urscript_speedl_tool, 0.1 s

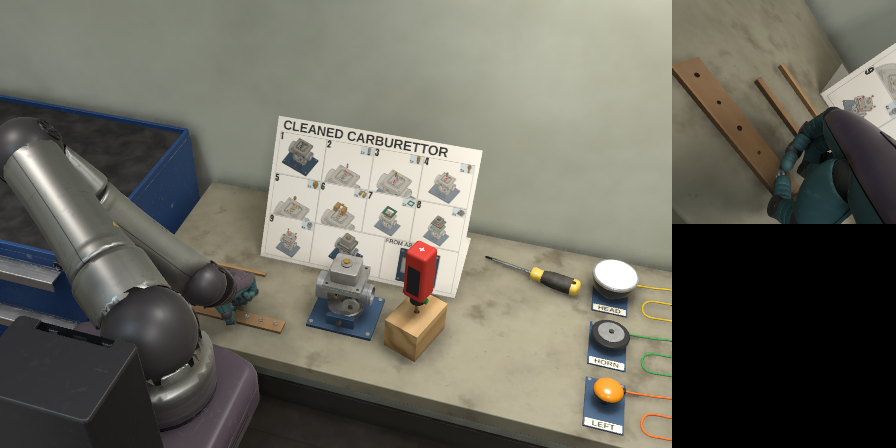R -202 1091 999, 16 99 2, 4 -3 100, 0, tips 17 34 106, 19 54 107, 7 44 73, -10 40 64, -21 39 58. Base. Camera 1097, 0 65 76, 100 0 0

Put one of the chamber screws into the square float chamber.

speedl(in_tool([-0.029, 0.015, -0.077, -0.06, -0.07, -0.08]), a=5)
rq_move(255)
set_thumb([0.000, 0.000, 0.000])
set_index([0.011, -0.007, 0.000])
set_middle([0.001, 0.001, -0.017])
set_ring([0.000, 0.000, -0.017])
set_little([-0.002, 0.001, -0.013])
set_base([0.000, 0.000, 0.00])
